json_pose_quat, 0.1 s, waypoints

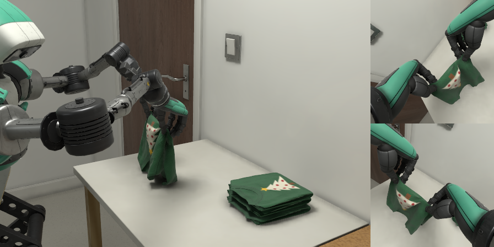R 546 -2 184, -5 27 -96, 90 43 8, 0, tips 20 37 125, 21 53 127, 3 51 125, -13 47 122, -28 49 110. L 523 115 200, 0 -2 -100, -100 9 0, 2, tips 11 -34 125, 21 -50 126, 5 -53 127, -13 -49 123, -28 -49 109. Base. Camera 285 -1195 593, 24 92 -30, 97 -25 1
{"right": {"position": [0.546, -0.002, 0.184], "rotation": [0.094, -0.526, -0.839, -0.104], "gripper": 0.000, "thumb": [0.020, 0.037, 0.125], "index": [0.021, 0.053, 0.127], "middle": [0.003, 0.051, 0.125], "ring": [-0.013, 0.047, 0.122], "little": [-0.028, 0.049, 0.110]}, "left": {"position": [0.523, 0.115, 0.200], "rotation": [0.005, 0.674, -0.739, 0.008], "gripper": 0.002, "thumb": [0.011, -0.034, 0.125], "index": [0.021, -0.050, 0.126], "middle": [0.005, -0.053, 0.127], "ring": [-0.013, -0.049, 0.123], "little": [-0.028, -0.049, 0.109]}, "base": [0.000, 0.000, 0.000]}

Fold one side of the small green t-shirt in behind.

{"right": {"position": [0.563, 0.001, 0.196], "rotation": [0.043, -0.529, -0.846, -0.057], "thumb": [0.020, 0.076, 0.105], "index": [0.019, 0.028, 0.115], "middle": [0.004, 0.043, 0.120]}, "left": {"position": [0.539, 0.120, 0.195], "rotation": [0.038, 0.674, -0.735, 0.069], "gripper": 0.000, "thumb": [0.019, -0.073, 0.106], "index": [0.019, -0.028, 0.115], "middle": [0.005, -0.041, 0.120], "ring": [-0.013, -0.047, 0.122]}, "base": [0.000, 0.001, -0.001]}
